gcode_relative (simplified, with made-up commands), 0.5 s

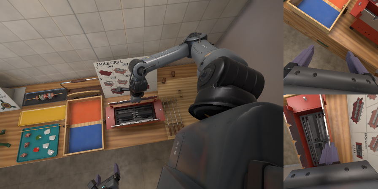R 323 -264 199, 18 10 -98, 50 -86 0, 3. L 296 149 182, 40 -37 -84, -61 -79 6, 94. Base. Head -69 69. Camera 180 -52 932, 13 -34 -93, -93 -36 0

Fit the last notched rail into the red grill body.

T1 G91 G1 X1.8 Y1.9 Z-10.2 A0.0 B0.0 C0.0 S0.0
